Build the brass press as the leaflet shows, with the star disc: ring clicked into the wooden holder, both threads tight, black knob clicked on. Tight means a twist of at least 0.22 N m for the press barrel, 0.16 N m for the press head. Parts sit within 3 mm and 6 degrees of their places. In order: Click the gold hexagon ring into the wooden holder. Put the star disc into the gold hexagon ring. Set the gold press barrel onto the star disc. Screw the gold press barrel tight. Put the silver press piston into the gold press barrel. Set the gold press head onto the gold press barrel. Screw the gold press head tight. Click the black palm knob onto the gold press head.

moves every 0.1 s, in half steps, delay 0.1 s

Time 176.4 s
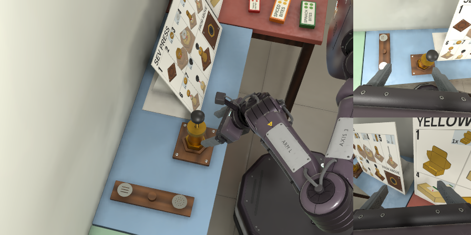C558 R546826604435565460468525591110e643733593 L526813431448582522539500592090e574729342

done
